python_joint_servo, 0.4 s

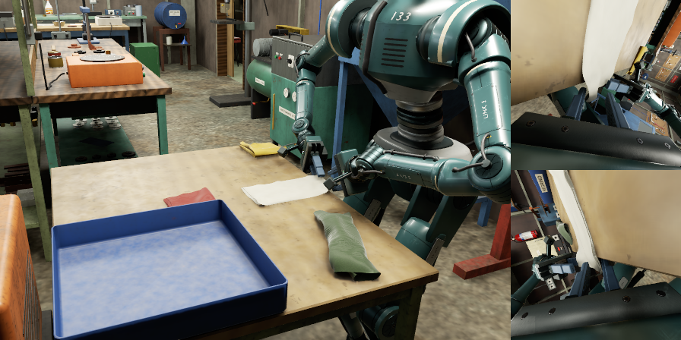R joints -10 64 -55 119 141 -16 -33, 204 -104 5, 21 89 -40, -9 -39 -92, 22. L joints 32 46 -89 123 60 -26 64, 206 -23 27, -9 -83 -56, 4 -56 83, 36. Torso joints 434. Base. Camera 873 958 518, -37 -85 -37, -92 40 2
right.servo_j([-0.178, 1.123, -0.967, 2.072, 2.458, -0.280, -0.580])
right.gripper.move(0.022)
left.servo_j([0.564, 0.797, -1.555, 2.139, 1.047, -0.461, 1.111])
left.gripper.move(0.036)
torso.move(0.434)
base.move(0.000, 0.000, 0.000)

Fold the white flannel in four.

right.servo_j([-0.168, 1.132, -0.977, 2.082, 2.451, -0.271, -0.564])
right.gripper.move(0.016)
left.servo_j([0.577, 0.805, -1.564, 2.144, 1.072, -0.455, 1.090])
left.gripper.move(0.031)
